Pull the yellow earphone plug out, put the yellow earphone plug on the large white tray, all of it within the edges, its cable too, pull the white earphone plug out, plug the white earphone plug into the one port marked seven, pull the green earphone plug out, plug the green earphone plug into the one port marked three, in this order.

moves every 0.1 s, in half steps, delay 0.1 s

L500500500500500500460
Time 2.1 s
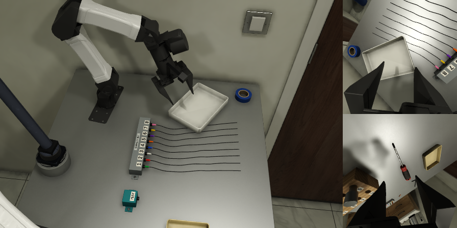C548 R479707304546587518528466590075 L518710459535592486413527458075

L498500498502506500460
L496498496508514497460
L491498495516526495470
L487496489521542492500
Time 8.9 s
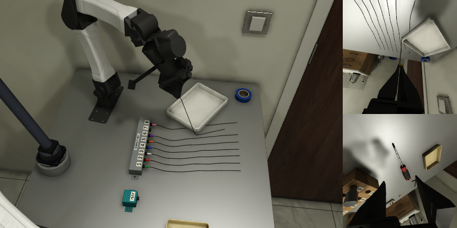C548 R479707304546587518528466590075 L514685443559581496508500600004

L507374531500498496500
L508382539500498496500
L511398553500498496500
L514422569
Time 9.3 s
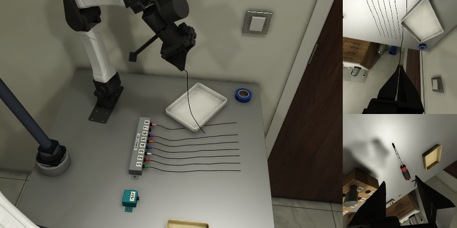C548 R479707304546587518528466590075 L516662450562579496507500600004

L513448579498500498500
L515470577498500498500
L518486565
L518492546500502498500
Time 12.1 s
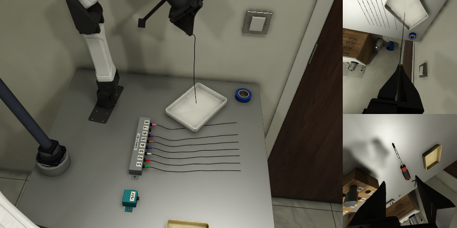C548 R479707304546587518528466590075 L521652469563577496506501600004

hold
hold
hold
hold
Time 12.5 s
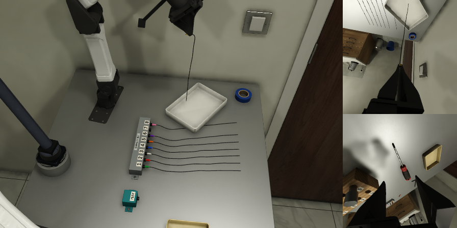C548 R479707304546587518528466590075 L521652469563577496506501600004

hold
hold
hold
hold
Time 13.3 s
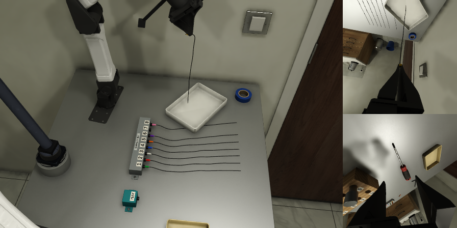C548 R479707304546587518528466590075 L521652469563577496506501600004

hold
hold
hold
hold
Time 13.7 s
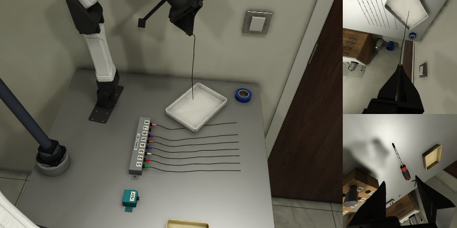C548 R479707304546587518528466590075 L521652469563577496506501600004

hold
hold
hold
hold
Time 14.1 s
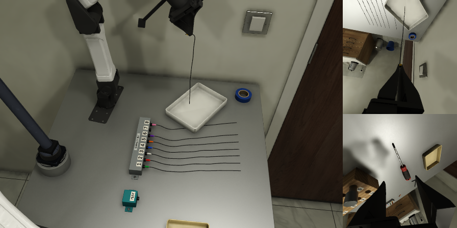C548 R479707304546587518528466590075 L521652469563577496506501600004

hold
hold
hold
hold
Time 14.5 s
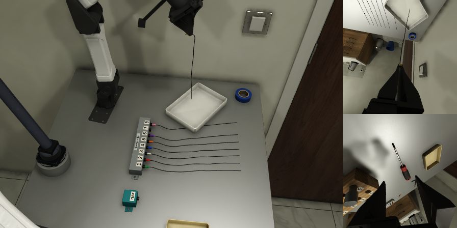C548 R479707304546587518528466590075 L521652469563577496506501600004

hold
hold
hold
hold
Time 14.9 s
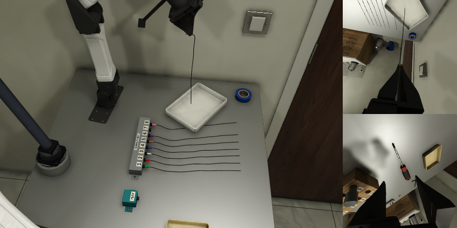C548 R479707304546587518528466590075 L521652469563577496506501600004

hold
hold
hold
L496510502
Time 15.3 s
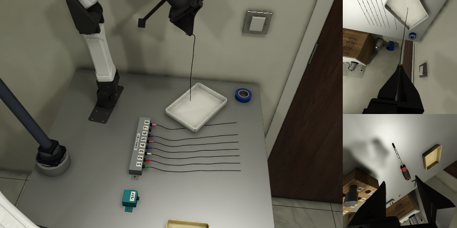C548 R479707304546587518528466590075 L521652469563577496506501600004

L490524505
L487548509500498502500
L487564515500496504500
L495582529499488506500
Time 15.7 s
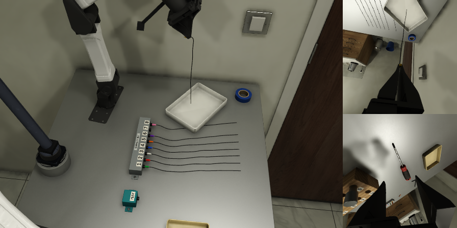C548 R479707304546587518528466590075 L520658470563578496505501600004

L506592544499480506500
L525598552501480506500
L541598548501482506500
L559594531501488506500
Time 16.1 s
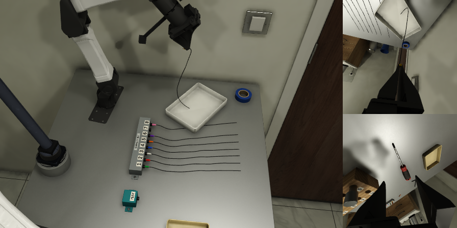C548 R479707304546587518528466590075 L521673477560580502496501600004

L569594508
L567596486499504506500
L554600471499512508500
L527600449499518508500
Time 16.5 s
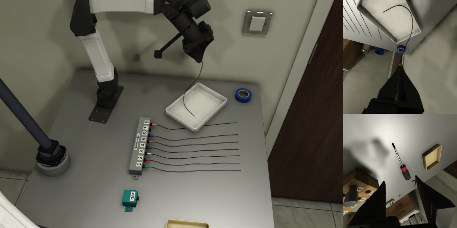C548 R479707305546587518528466590075 L535692479557582504492501600004

L502596432501522506500
L475590426501524506500
L462586433500522504500
L447586447500518504500
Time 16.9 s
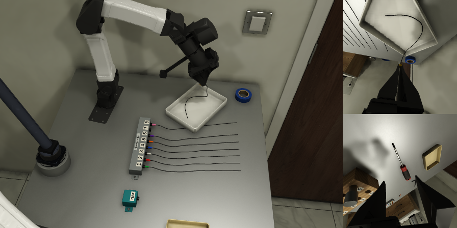C548 R479707305546587518528466590075 L535710467554584496507501600004

L436586460500516502500
L437580476500512502500
L445574491
L462558504
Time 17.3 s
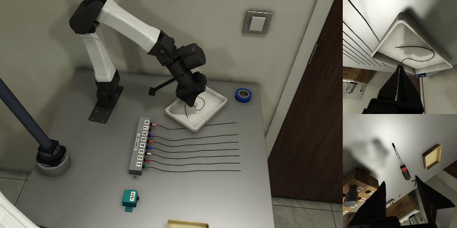C548 R479707304546587518528466590075 L524725461551585491516501599004

L475546508
L487528507500498500500
L491518507
hold
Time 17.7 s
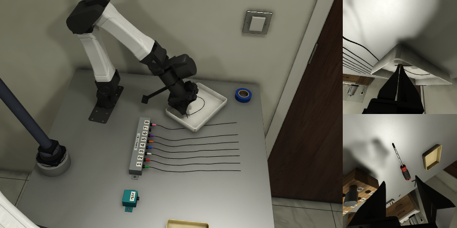C548 R479707305546587518528466590075 L520733462551585491516501599004

hold
hold
L494506503502500504514
hold
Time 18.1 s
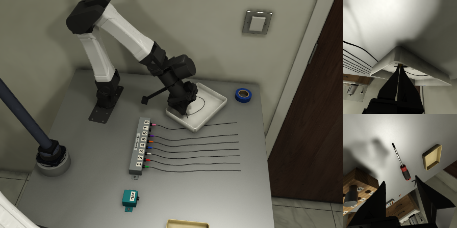C548 R479707304546587518528466590075 L520733462552585491516501599006

hold
hold
L494504503500500502500
L496490500
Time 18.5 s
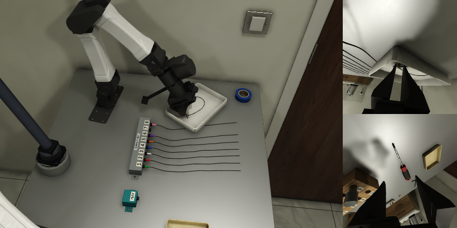C548 R479707304546587518528466590075 L520733462552585492515500599018

L496472498
L493446495
L490426483
L477424452500498498500
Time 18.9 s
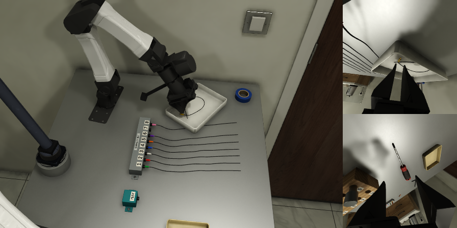C548 R479707304546587518528466590075 L518726461551586492515500599018

L463436421500496500500
L448460398502494502500
L444480391504492502500
L441494389504490502500
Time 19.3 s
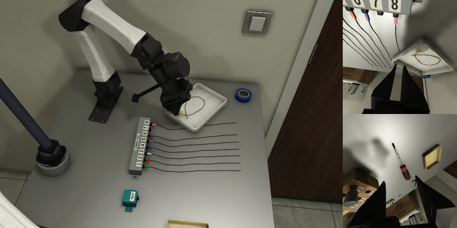C548 R479707304546587518528466590075 L511717444551586494513500599018

L441500389502490502500
L442506393502490502500
L442518399502492500500
L448538414502492500500
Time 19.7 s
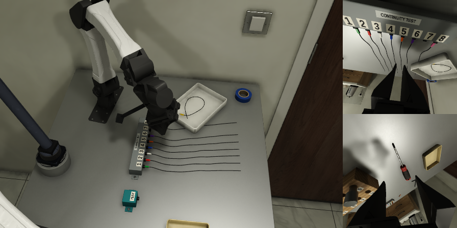C548 R479707304546587518528466590075 L500718424550586498507499600018

L458556440
L475556466
L489546487
L496534498
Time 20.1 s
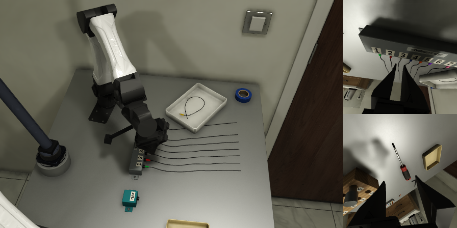C548 R479707304546587518528466590075 L495727416550586499505498600018

L496526502
L494518503
L494512503
L496508502
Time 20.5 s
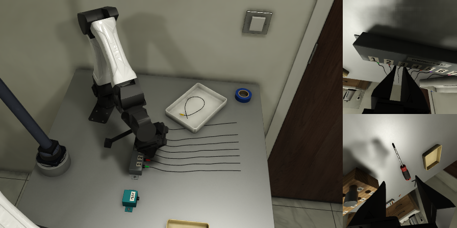C548 R479707305546587518528466590075 L494731416550587499505498600018

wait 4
L500504500500500500482
hold
hold
hold
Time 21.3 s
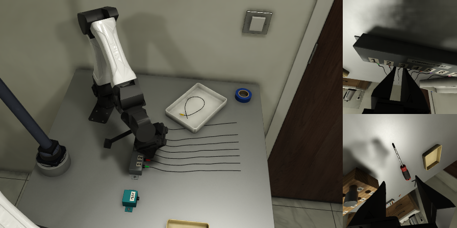C548 R479707304546587518528466590075 L494731416550586499505499600018

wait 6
L526492494497496488500
L551480485492492479500
L572466475487488467500
L590454470484484459500
L601446464482482455500
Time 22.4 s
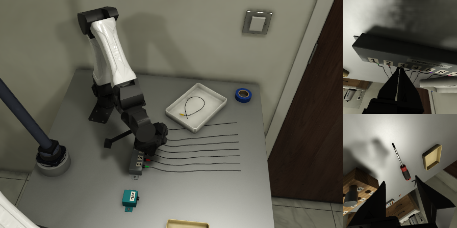C548 R479707304546587518528466590075 L496730416552585499504499600004

L599442463480482458500
L545466482489494485500
L493500511505506512500
L481516528513512527500
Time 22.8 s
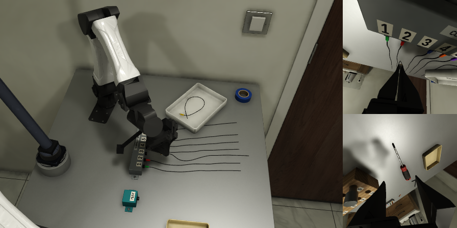C548 R479707304546587518528466590075 L505725413562579497499504600004

L485514536513512531500
L498508548508508521500
L506504564503504510500
L507502580
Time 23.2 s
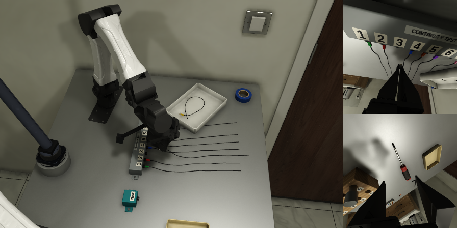C548 R479707304546587518528466590075 L504727421550587499504498600004

L504502588498502502500
L499508580
L496512565
L492514543
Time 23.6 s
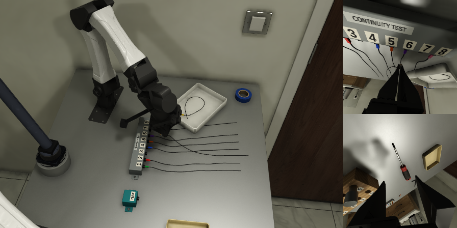C548 R479707305546587518528466590075 L504728436549587498505499600004

L489514529
L486510517
L485508509500498500500
L488504505
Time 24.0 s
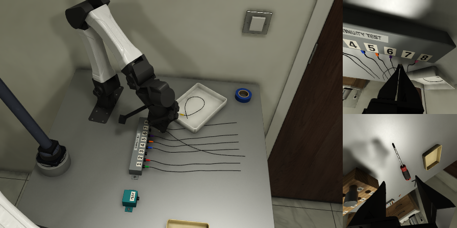C548 R479707304546587518528466590075 L502730440549587499505499600004

L488504505502498500500
L490502505
L490502503
L494502503
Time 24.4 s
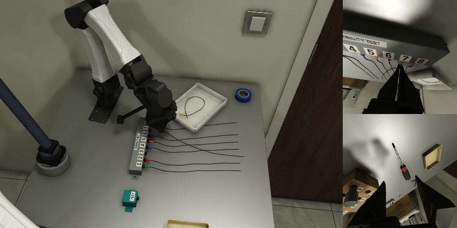C548 R479707304546587518528466590075 L501731440549587499504498600004

hold
hold
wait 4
L492500501
L486500501500502500500
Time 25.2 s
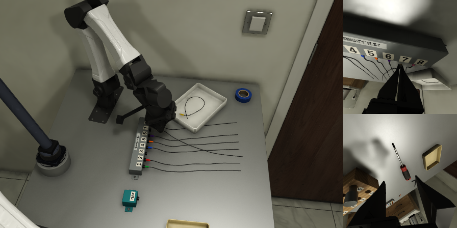C548 R479707305546587518528466590075 L500731440549587499504498600004

L484502503
L484502505
L486504505502500502500
L486504503
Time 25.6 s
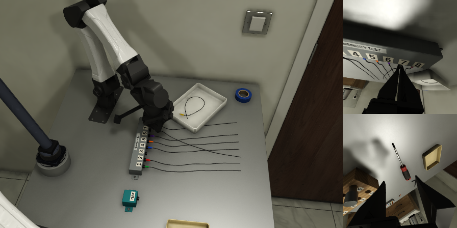C548 R479707305546587518528466590075 L498731440549587499505498600004

L486504505502500504500
L483506508503500506500
L473510513505502512500
L463514517507502515500
L456518520510504519500
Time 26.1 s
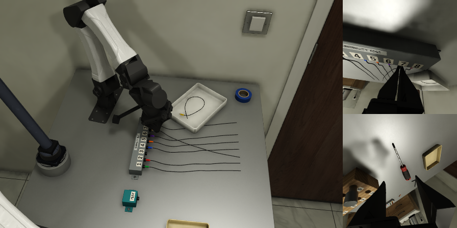C548 R479707305546587518528466590075 L497731441548588499505498600004

L450524525510504521500
L440530530513506527500
L431532535515506529500
L431530535515506531500
hold
L433528532
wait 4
L406532543518508543500
L381536555521510554500
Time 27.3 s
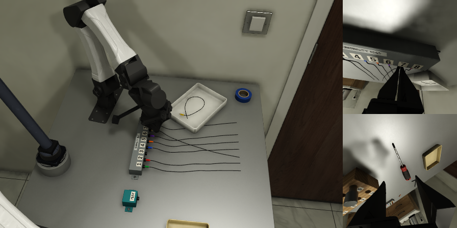C548 R479707304546587518528466590075 L496731441548588500505498600004

L358540567526512564500
L338542577531512571500
L327544584533512577500
L325542585533512579500
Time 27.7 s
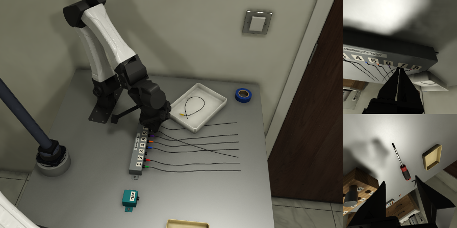C548 R479707304546587518528466590075 L495731442547588500505497600004

L346538575528510568500
L373532560523508556500
L400528545518508543500
L427524533513508531500
L452514523508506519500
L479504512505504506500
L502494502500500496500
L521484492495498486500
L525482490495498484500
L521484490
L508494497499500494500
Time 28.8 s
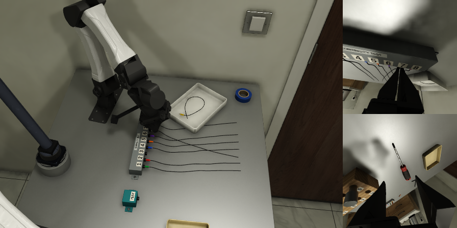C548 R479707304546587518528466590075 L496731440549587499504498600004

L492502505502502502500
L488504505502502504500
L488504505
hold
hold
L488504505502502504514
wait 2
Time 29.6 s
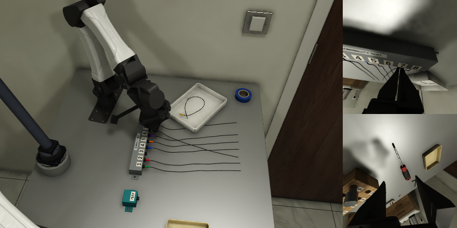C548 R479707305546587518528466590075 L496731441549587499505498600017

hold
L494496503
L500486500500500500500
L504472484498500498500
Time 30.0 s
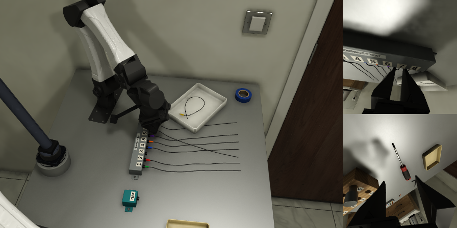C548 R479707304546587518528466590075 L495731441548588500504497600018

L506464455
L503466425
L497476402
L492488388
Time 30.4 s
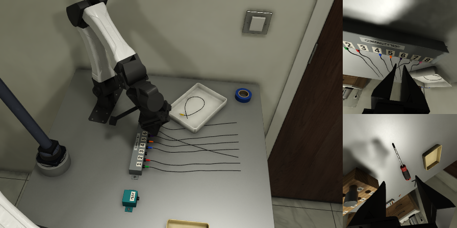C548 R479707305546587518528466590075 L496725430549587499505499600018

L487494383502500498500
L486502389
L483510403
L485520429
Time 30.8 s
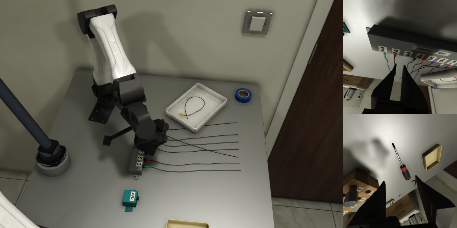C548 R479707304546587518528466590075 L494725409550586499505499600018

L488526457
L492528477
L495522488
L497516494
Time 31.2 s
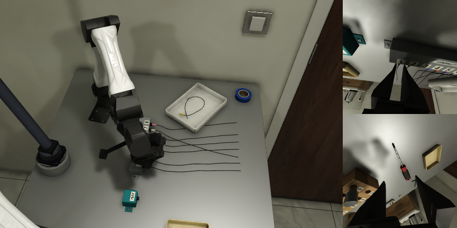C548 R479707305546587518528466590075 L492729403550587499505498600018

L498512498
L498512500
hold
L500506502
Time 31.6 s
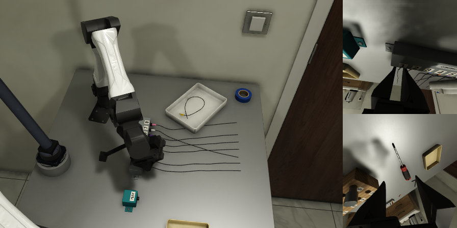C548 R479707305546587518528466590075 L492730403550587499505499600018

hold
hold
hold
L498504502500500500482
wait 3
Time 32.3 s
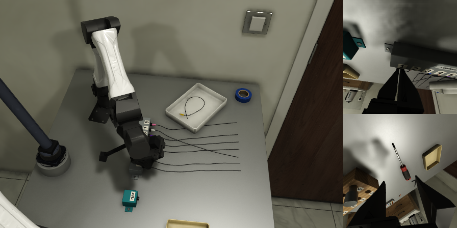C548 R479707304546587518528466590075 L492731403550587499505499600004

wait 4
L523492492495496488500
L547480486492492479500
L568470478487488469500
L590460474484484461500
L602452470482482457500
L600448471480482460500
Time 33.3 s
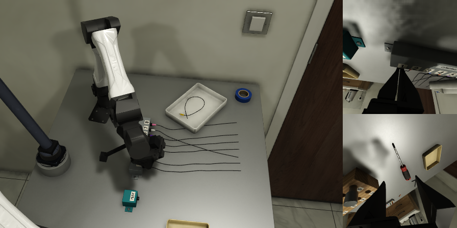C548 R479707305546587518528466590075 L496730403556583499502499600004

L543470486491496487500
L493498507505508512500
L478510522513514527500
L483510530511512529500
